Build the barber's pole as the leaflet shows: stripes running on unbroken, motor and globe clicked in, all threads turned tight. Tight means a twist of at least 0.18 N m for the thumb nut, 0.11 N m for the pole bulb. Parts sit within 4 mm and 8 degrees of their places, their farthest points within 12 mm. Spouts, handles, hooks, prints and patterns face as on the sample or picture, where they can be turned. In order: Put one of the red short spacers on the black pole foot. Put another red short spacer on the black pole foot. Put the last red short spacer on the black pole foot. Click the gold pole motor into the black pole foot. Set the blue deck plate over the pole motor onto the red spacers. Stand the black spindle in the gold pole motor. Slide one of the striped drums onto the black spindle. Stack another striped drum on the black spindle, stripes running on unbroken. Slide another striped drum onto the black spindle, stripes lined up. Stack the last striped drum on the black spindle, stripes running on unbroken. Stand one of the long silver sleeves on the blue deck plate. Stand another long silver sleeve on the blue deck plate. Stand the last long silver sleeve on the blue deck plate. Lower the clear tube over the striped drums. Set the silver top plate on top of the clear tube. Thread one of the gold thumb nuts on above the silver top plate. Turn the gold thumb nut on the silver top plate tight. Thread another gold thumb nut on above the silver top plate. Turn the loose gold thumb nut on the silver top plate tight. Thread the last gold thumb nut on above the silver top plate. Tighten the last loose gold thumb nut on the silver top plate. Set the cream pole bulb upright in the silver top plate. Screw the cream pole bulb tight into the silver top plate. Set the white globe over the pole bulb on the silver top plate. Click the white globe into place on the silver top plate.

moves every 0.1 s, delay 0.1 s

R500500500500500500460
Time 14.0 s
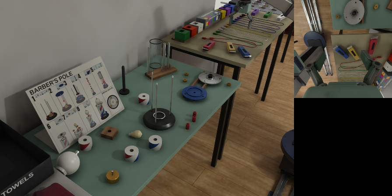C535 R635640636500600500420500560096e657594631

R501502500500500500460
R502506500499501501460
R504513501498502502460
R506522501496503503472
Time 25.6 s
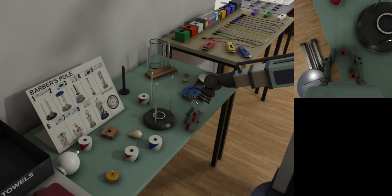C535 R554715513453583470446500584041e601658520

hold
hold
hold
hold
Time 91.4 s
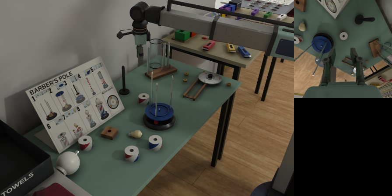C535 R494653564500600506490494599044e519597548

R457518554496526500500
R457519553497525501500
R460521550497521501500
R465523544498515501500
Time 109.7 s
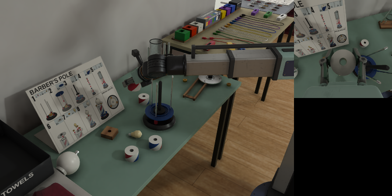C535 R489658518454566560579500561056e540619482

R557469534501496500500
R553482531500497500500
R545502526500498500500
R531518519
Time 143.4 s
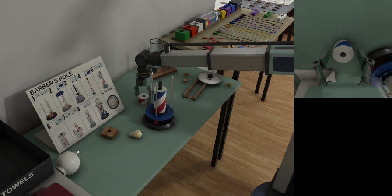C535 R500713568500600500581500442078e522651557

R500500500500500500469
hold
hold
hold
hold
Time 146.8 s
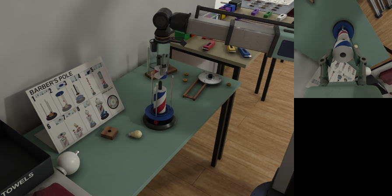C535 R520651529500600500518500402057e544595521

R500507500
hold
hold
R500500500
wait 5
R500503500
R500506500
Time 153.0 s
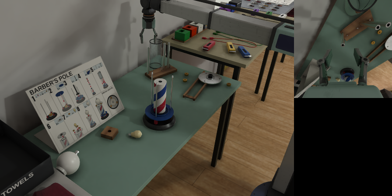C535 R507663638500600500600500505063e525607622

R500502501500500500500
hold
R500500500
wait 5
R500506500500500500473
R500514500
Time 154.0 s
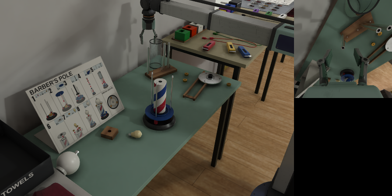C535 R507665639500600500600500505063e525608622

R500528500
R500540500
R501544500
R501540500
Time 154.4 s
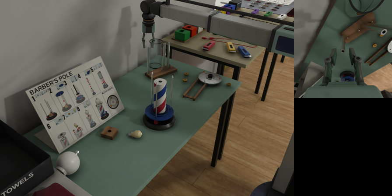C535 R507672639500600500600500505036e525615622

R500531500
R500522500
R500513500
hold
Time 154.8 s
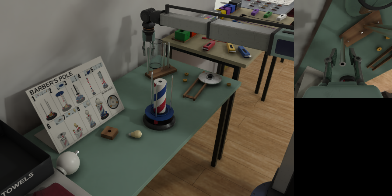C535 R507683639500600500600500505036e525625622

hold
hold
hold
R500500500500500500471
hold
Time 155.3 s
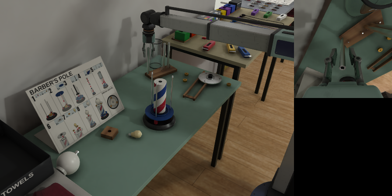C535 R507685639500600500600500505036e526626622

hold
hold
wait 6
R500497500
R500492500
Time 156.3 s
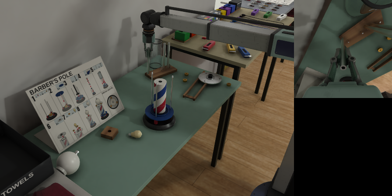C535 R507685639500600500600500505013e526626622

R500481499
R500469496
R500459486500498500500
R501454470500495500500
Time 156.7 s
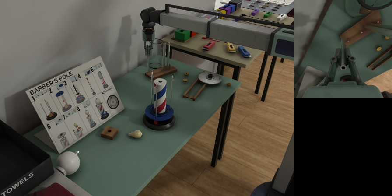C535 R507680639500600500600500505013e526622622

R502455455500491500500
R503459445500487500500
R503462441500485500500
R504465440500483500500
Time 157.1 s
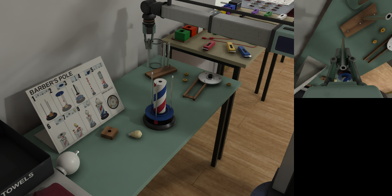C535 R507666627500600500599500513013e526609611

R503465439500482500500
R504466438500482499500
R503465438500482500500
R504466438499483500500
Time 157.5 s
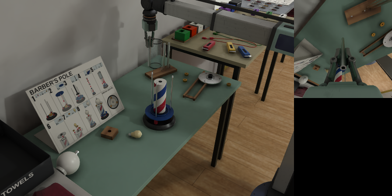C535 R508654608500600501595500532013e528599592

R503466438499483500500
R503466439500483500500
R503466438500482500500
R504466439500482500500
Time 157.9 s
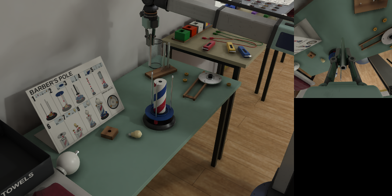C535 R509643587500600500587500550013e530589574

R504466439500482499500
R503466439500483500500
R503466438500483500500
R503467438500483500500
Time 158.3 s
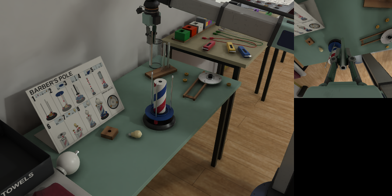C535 R509632568500600501575499566013e531579556

R504470440499485500500
R503476444499489500500
R503485455
R502496468500497500500
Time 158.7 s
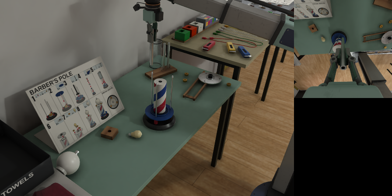C535 R510622548500600501563500578013e533571538

R501502482
hold
R500502497
hold
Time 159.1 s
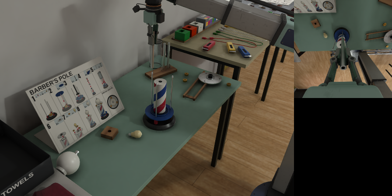C535 R510621539500600501561500580013e533570531

hold
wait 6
R500504500
R500509500
R501513499
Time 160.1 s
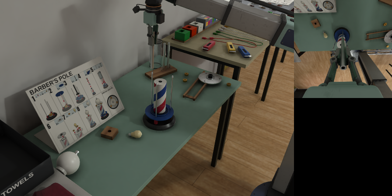C535 R510622539500600501561500580013e533571530

R501513499
R501511499
R500509500
R500507500
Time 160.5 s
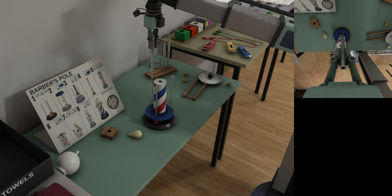C535 R511626539500600501561500580013e534574530

R500507500
R500506500
R500505500
R500504500
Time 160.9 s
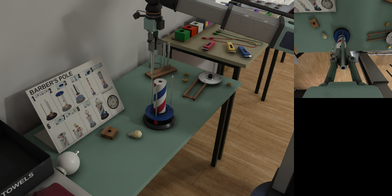C535 R511628539500600501561500580013e534576530

R500504500
R500504500
R500504500
hold
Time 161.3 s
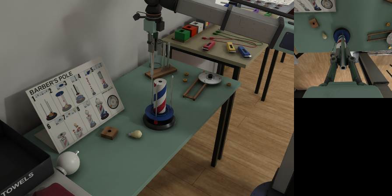C535 R510630539499600501561500580013e534578530

hold
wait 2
R500505500
R500512500
R500525500
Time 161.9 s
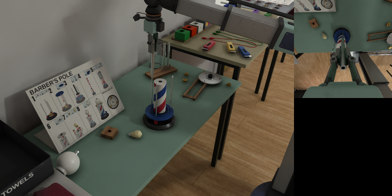C535 R511630539499600501561500580013e534578530

R500536500
R500546500
R499552500
R499555500500500499500
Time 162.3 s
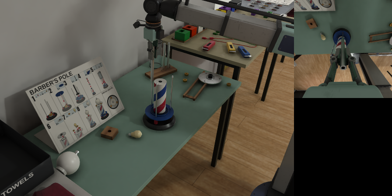C535 R511640539500600501561500580013e534587530

R500556500
R500555500
R500553500
R500547500
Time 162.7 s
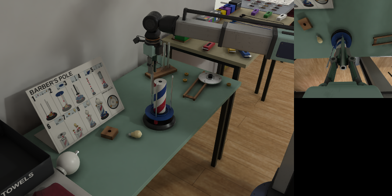C535 R510659539501600501561499580013e533603530

R500539500
R500528500
R500518499
R500509500
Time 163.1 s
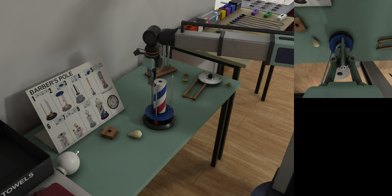C535 R510673539501600501561499580013e533615530

R500504500
hold
hold
hold
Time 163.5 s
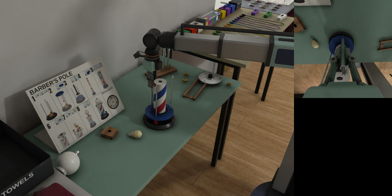C535 R510675539501600501561499580013e533617530

R500500500500500500523
hold
hold
hold
hold
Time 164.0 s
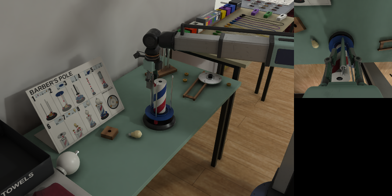C535 R510675539500600501561499580036e533617530

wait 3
R500497500
R500493500
R500483500
R500471500
R500457500
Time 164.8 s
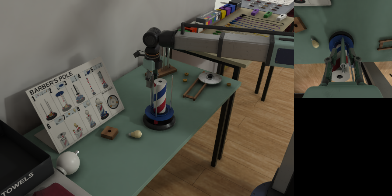C535 R510673539501600501561499580036e533615530

R500445499
R502441507
R504445520500499500500
R508459537500496500500
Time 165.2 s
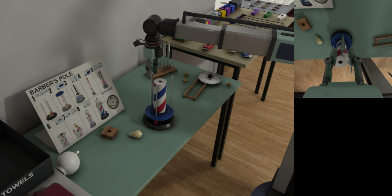C535 R510657539500600501561499580036e534602530

R512478553500492500500
R514493563500488500500
R515503568500485500500
R515507569500484500500
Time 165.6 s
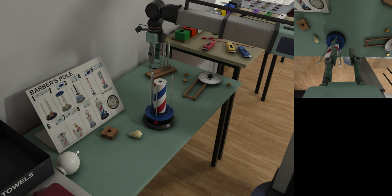C535 R514647553500600501555499584036e536593543

R515508569500483500500
R516509569500483500500
R516509569500483500500
R516509569501483500500
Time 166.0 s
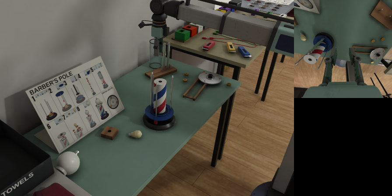C535 R519649576500600500538500592036e541595563

R515509569501483500500
R515508569501483500500
R515508569500483500500
R515509569500484500500
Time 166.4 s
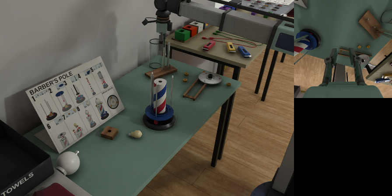C535 R525652598500600500520500598036e545597583

R516509569500484500500
R516509569500483499500
R516509569500483499500
R515509569500483500500
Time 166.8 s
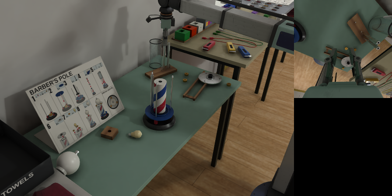C535 R530655620500600500502500600036e549600603

R515511569500484500500
R515513565501486500500
R513515559501490500500
R510517546501494500500
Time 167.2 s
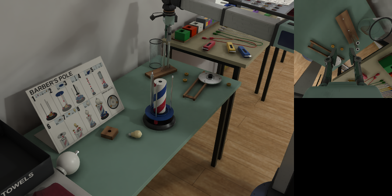C535 R536659643500600500483500599036e552603624

R507516530
R504514516
hold
hold
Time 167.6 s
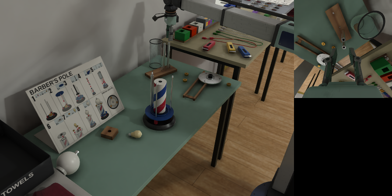C535 R539664655500600500478500598036e555607636

hold
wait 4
R500506500
R500514500
R500528500
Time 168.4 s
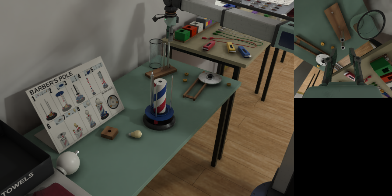C535 R539665655500600500478500598036e555608636

R500540500
R500544500
R500540500
R500531500
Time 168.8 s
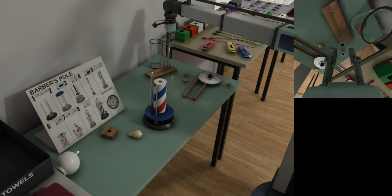C535 R539676655500600500478500598036e555618636

R500522500
R500513500
hold
hold
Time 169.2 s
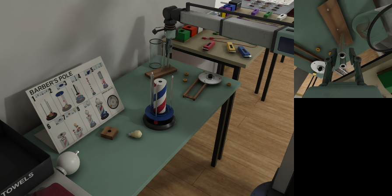C535 R539684655500600500478500598036e555626636

hold
hold
R500500500499500500471
hold
hold
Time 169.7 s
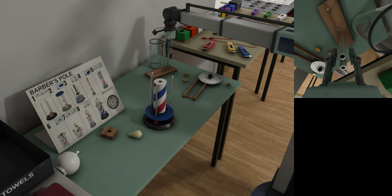C535 R539685655500600500478500598034e555626636

hold
hold
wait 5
R500497500
R500491500
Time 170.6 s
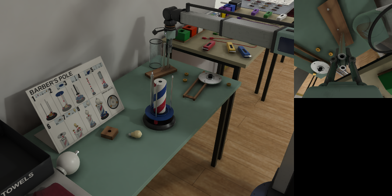C535 R539685655500600500478500598013e555626636

R500479499
R500464499
R501450494
R503439487
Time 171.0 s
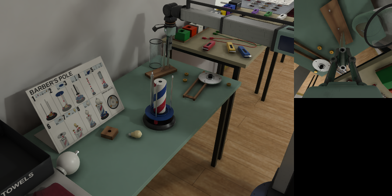C535 R539678655500600500478500598013e555621636

R507438475500501500500
R510441462500502500500
R513451451500503500500
R515460442500503500500
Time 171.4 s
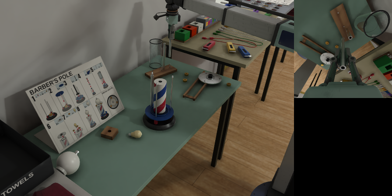C535 R541658647500600500479500598013e556604630

R517469436500503500500
R517475433500503500500
R517477432500503500500
R517478431500503499500
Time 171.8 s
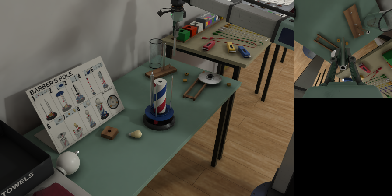C535 R545648626500600500483500598013e562594611

R515478431500503499500
R513477431500503500500
R509477430500503500500
R504477430500503500500
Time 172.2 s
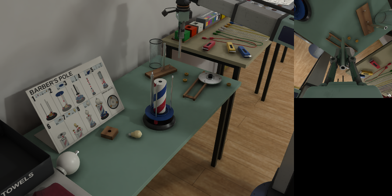C535 R550640604500600501486499599013e567588589

R498477430500503500500
R493478430500503500500
R488478431499503500500
R484478432499503500500
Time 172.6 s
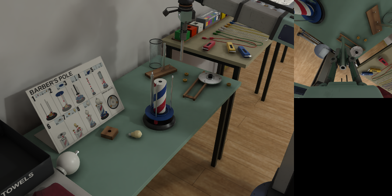C535 R549633581500600501489499599013e569581568

R481478433499503500500
R480477433500503500500
R480478432500503500500
R479479432500503500500
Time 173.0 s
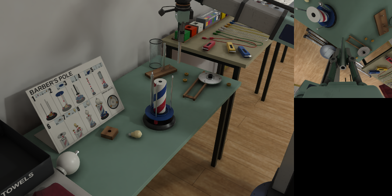C535 R542626559500600501493499600013e564575549

R480482434
R481487439
R485494450
R490502465
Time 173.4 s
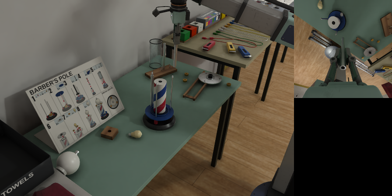C535 R535620538501600501495499600013e558570530

R494506480
hold
hold
hold
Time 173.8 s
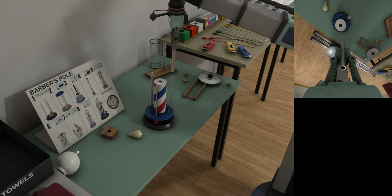C535 R533621531500600501495499600013e556571522

hold
R500500500500501500500
hold
hold
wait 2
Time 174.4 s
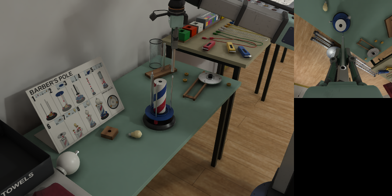C535 R533622531500600501496499600013e555571522

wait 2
R501505500
R501509499
R501513499
R500513499
R500511500
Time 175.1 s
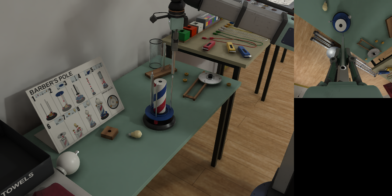C535 R533624531500600501496499600013e556573522

R500508500
R500507500
R500507500
R500506500
